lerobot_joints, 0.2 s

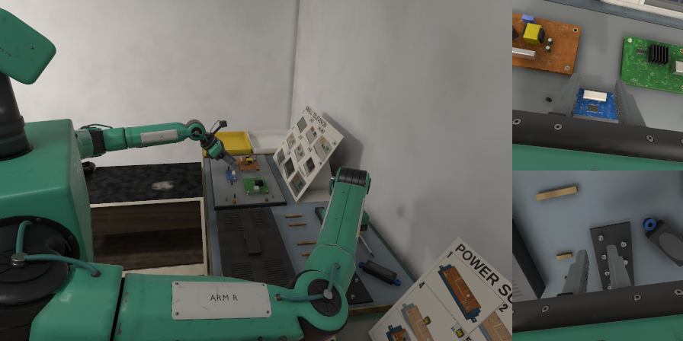R joints 72 12 -64 62 -115 98 -30, 732 -65 90, 0 3 -100, 96 -28 0, 24. L joints 27 69 -26 90 -103 48 -9, 671 546 94, 68 -19 -71, -27 -96 0, 42. Torso joints 650. Base. Camera 202 -615 684, 40 80 -45, 90 -43 3
{"right_j1.pos": 72.1, "right_j2.pos": 11.9, "right_j3.pos": -64.4, "right_j4.pos": 61.8, "right_j5.pos": -115.2, "right_j6.pos": 98.3, "right_j7.pos": -30.1, "right_grip.pos": 21, "left_j1.pos": 27.2, "left_j2.pos": 68.9, "left_j3.pos": -25.7, "left_j4.pos": 89.9, "left_j5.pos": -102.6, "left_j6.pos": 48.2, "left_j7.pos": -8.9, "left_grip.pos": 38, "t1.pos": 650.0, "forward.pos": 0.0, "left.pos": 0.0, "turn_left.pos": 0.0}

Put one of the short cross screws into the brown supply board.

{"right_j1.pos": 70.9, "right_j2.pos": 10.6, "right_j3.pos": -66.0, "right_j4.pos": 59.1, "right_j5.pos": -116.6, "right_j6.pos": 96.0, "right_j7.pos": -30.7, "right_grip.pos": 21, "left_j1.pos": 27.2, "left_j2.pos": 68.9, "left_j3.pos": -25.7, "left_j4.pos": 90.0, "left_j5.pos": -102.6, "left_j6.pos": 48.2, "left_j7.pos": -8.9, "left_grip.pos": 38, "t1.pos": 650.0, "forward.pos": 0.0, "left.pos": 0.0, "turn_left.pos": 0.0}
